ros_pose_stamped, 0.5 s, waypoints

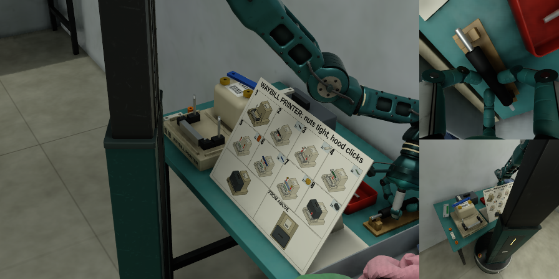R 510 -52 34, 0 -1 -100, 52 85 -1, 27, tips 0 -21 135, 20 12 136, -18 10 135. Base. Camera 52 -1190 994, 0 83 -55, 100 0 0
pose: {position: {x: 0.5099, y: -0.0522, z: 0.0337}, orientation: {x: 0.271, y: 0.963, z: -0.003, w: 0.001}}
gripper: {position: 0.0266}
thumb: {thumb_x: 0.0000, thumb_y: -0.0209, thumb_z: 0.1352}
index: {index_x: 0.0202, index_y: 0.0116, index_z: 0.1358}
middle: {middle_x: -0.0179, middle_y: 0.0103, middle_z: 0.1352}
base: {forward: 0.0000, left: 0.0000, turn_left: 0.000}

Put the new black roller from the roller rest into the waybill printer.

pose: {position: {x: 0.5100, y: -0.0522, z: 0.0585}, orientation: {x: 0.271, y: 0.963, z: -0.003, w: 0.001}}
gripper: {position: 0.0114}
thumb: {thumb_x: 0.0000, thumb_y: -0.0160, thumb_z: 0.1321}
index: {index_x: 0.0102, index_y: 0.0057, index_z: 0.1305}
middle: {middle_x: -0.0109, middle_y: 0.0064, middle_z: 0.1300}
